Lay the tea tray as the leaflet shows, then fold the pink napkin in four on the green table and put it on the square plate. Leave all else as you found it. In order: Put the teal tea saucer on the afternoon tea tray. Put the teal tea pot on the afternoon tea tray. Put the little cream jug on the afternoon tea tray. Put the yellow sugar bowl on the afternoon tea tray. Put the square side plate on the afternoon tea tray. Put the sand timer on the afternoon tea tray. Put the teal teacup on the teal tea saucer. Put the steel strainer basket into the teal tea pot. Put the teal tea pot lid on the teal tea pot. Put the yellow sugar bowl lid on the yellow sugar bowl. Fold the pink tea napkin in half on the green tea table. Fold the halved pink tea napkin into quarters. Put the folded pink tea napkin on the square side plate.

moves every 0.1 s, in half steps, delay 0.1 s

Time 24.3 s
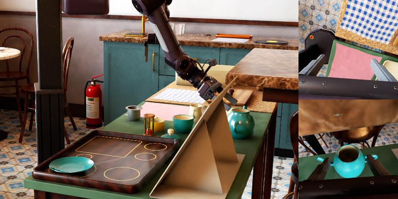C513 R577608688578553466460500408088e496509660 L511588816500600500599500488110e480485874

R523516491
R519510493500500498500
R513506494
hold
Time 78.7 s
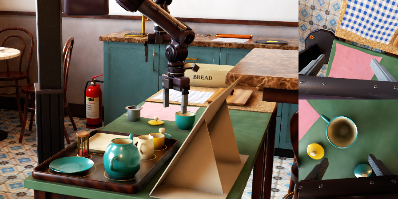C513 R526615701499600501558501419097e484508652 L512588816500600500599500488110e480485874

R531500538500498500500
R517500520
hold
hold
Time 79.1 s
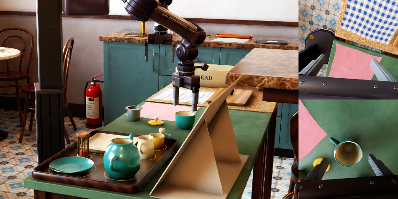C513 R534615711499600500560500420097e491515659 L512588816500600500599500488110e480485874

hold
R498518500
R498540502500502500500
R498544502
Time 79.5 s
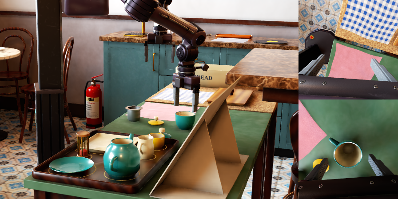C513 R535617710500600500560500420097e491516659 L511588816500600500599500488110e480485874

R498536500500502498500
R496528501
R496520501
hold
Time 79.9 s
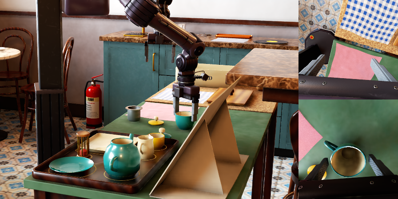C513 R535626710500600500559500419097e491520661 L512588816500600500599500488110e480485874

hold
R498498500500500500460
R498498500500500500460
R498498502500500500460
hold
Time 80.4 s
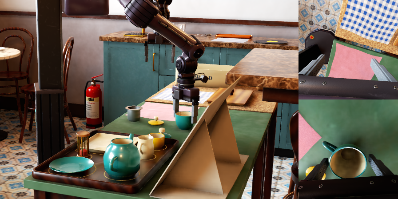C513 R535627710500600500559500419097e491520662 L512588816500600500599500488110e480485874

hold
R498498500500500500460
R498498500500500500490
R498498500500500500490
